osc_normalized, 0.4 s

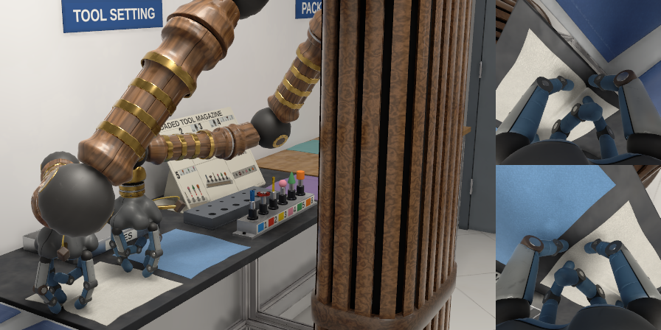R 476 89 20, -1 0 -100, 0 100 0, 0, tips 0 -40 179, 30 -1 181, 0 -26 113, -25 0 179. L 481 294 19, 0 -1 -100, 0 100 -1, 0, tips 0 40 179, 25 0 179, 0 26 113, -26 0 179. Base. Camera -569 1227 648, 52 -82 -24, -84 -54 0

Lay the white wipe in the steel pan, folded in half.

[0.002, -0.002, 0.005, 0.000, 0.000, 0.000, 1.00, 0.000, 0.000, 0.000, 0.000, 0.000, 0.000, 0.000, 0.000, 0.000, 0.000, 0.000, 0.000, 0.000, 0.000, 0.000, 0.000, 0.000, 0.000, 1.00, 0.000, 0.000, 0.000, 0.000, 0.000, 0.000, 0.000, 0.000, 0.000, 0.000, 0.000, 0.000, 0.000, 0.000, 0.000]
